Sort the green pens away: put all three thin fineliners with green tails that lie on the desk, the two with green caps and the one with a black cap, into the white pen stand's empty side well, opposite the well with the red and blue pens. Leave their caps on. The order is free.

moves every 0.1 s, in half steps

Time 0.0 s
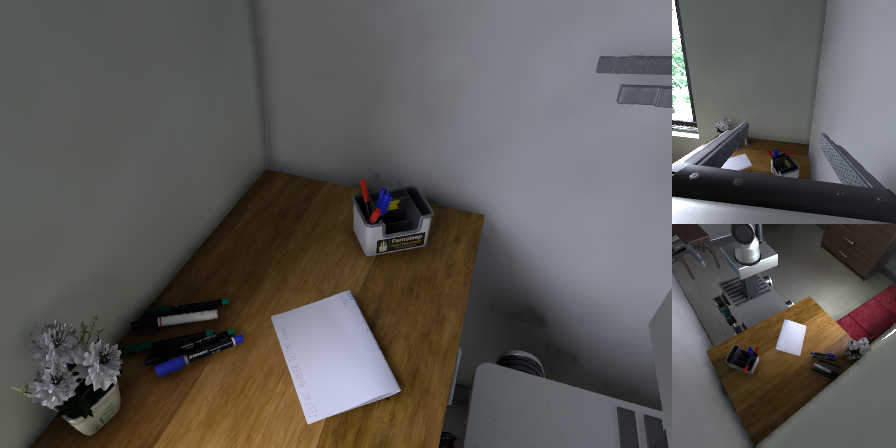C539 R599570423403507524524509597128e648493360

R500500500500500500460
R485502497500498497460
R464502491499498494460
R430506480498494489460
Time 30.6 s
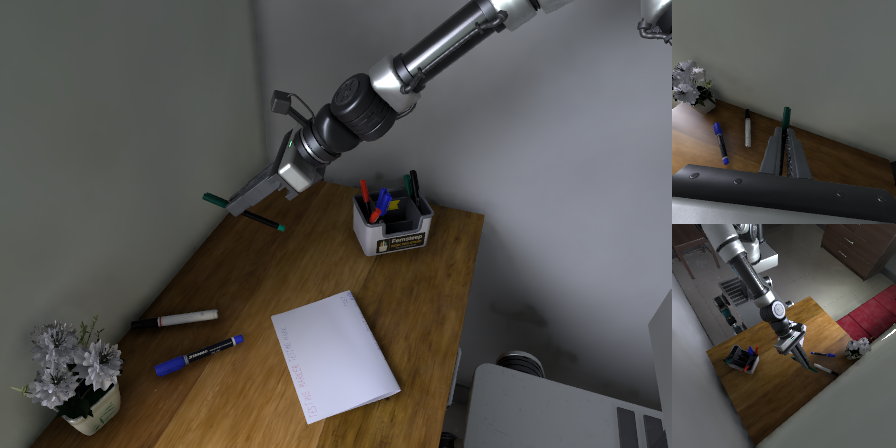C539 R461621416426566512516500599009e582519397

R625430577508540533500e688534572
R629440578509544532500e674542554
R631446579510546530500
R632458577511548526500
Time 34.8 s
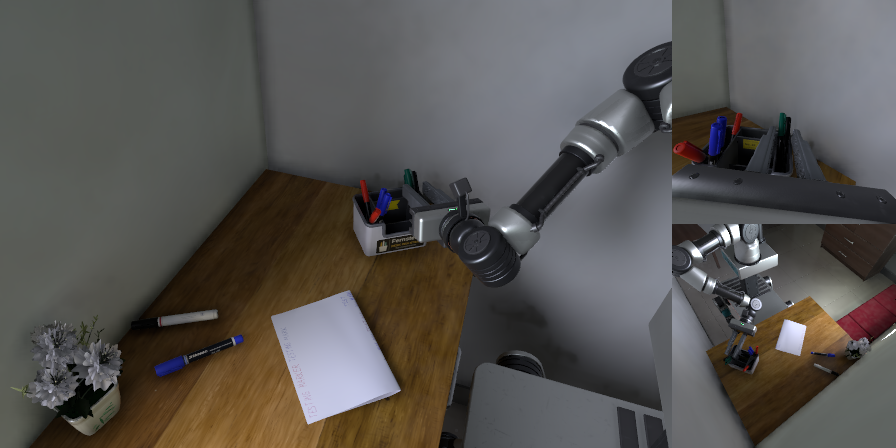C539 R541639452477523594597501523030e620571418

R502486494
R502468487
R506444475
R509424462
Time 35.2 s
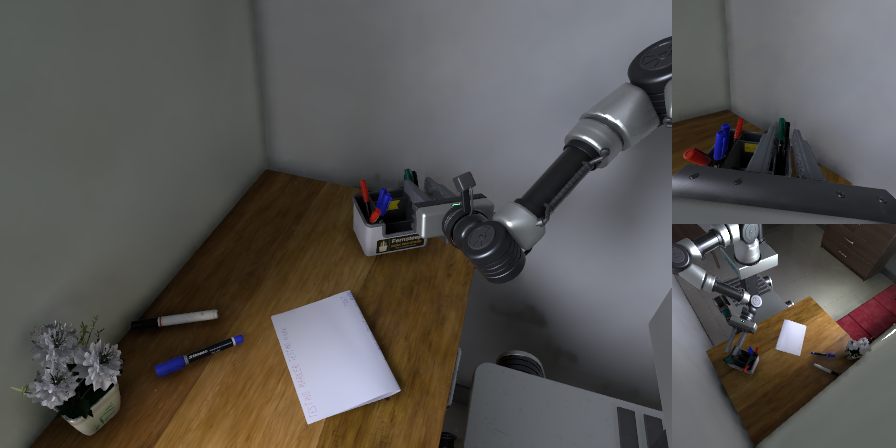C539 R541634450477523594597501523030e621568418

R513416452
R512420450
R512434457
R509450464
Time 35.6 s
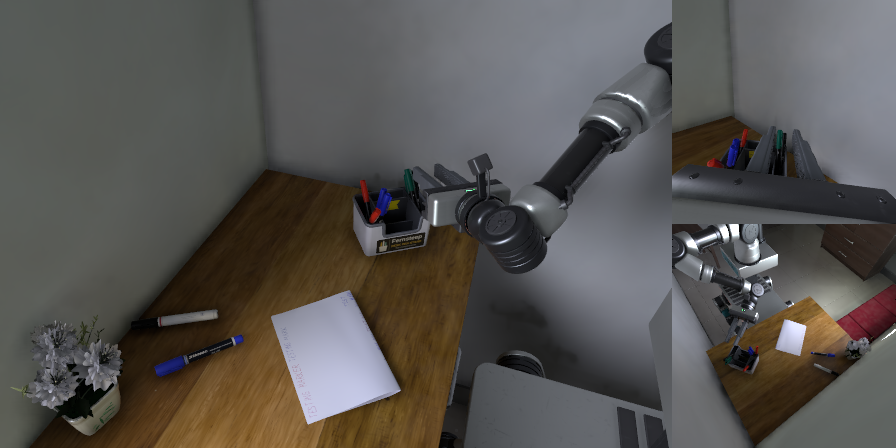C539 R543623443477524594597501524030e623561418

R507470478
hold
R501494496
hold
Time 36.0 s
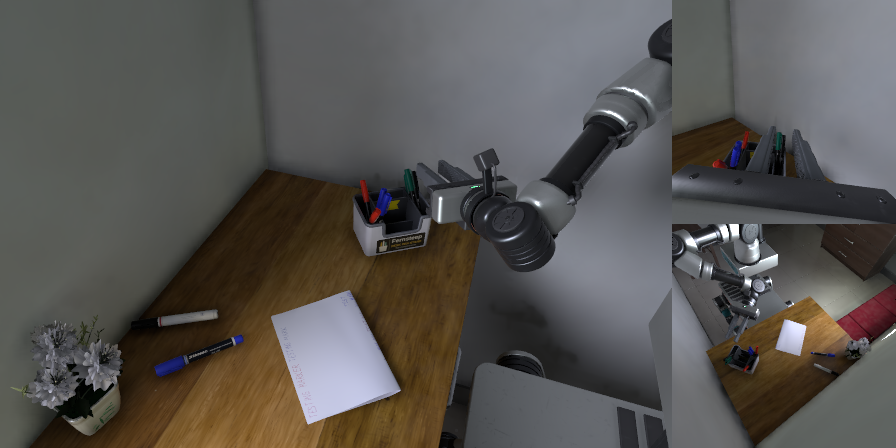C539 R544619441477523594597501523030e623560417

hold
hold
hold
hold
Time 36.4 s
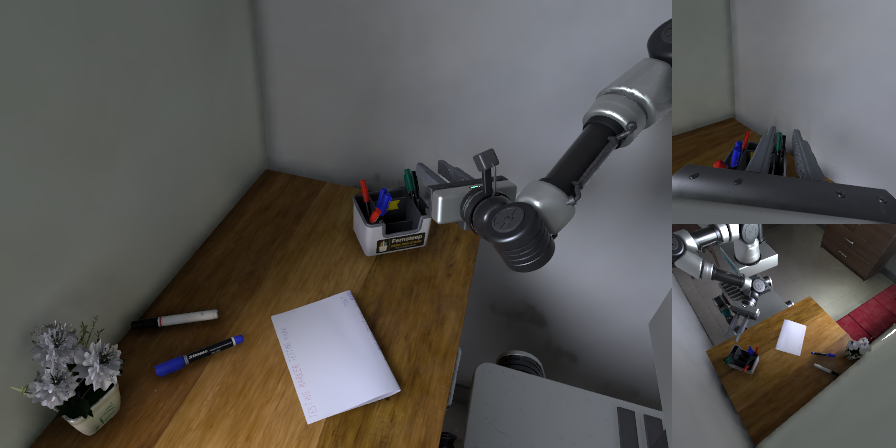C539 R544619440477523594597501523030e623560417

hold
hold
hold
hold
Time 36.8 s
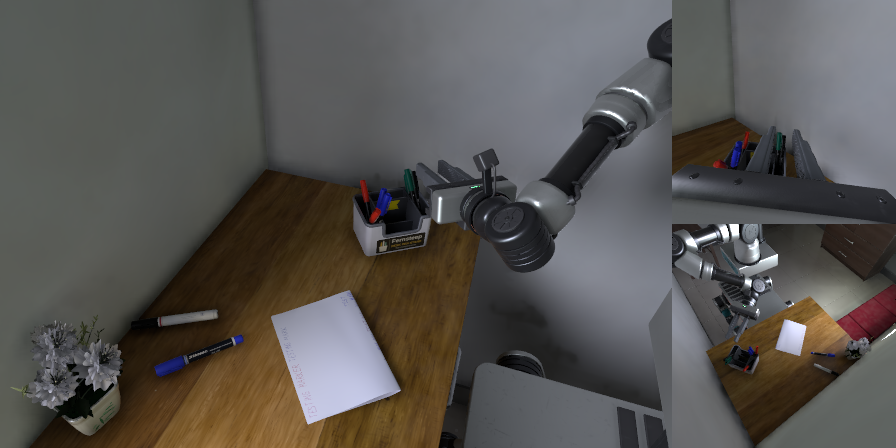C539 R544619440477523594597501523030e623560417

done
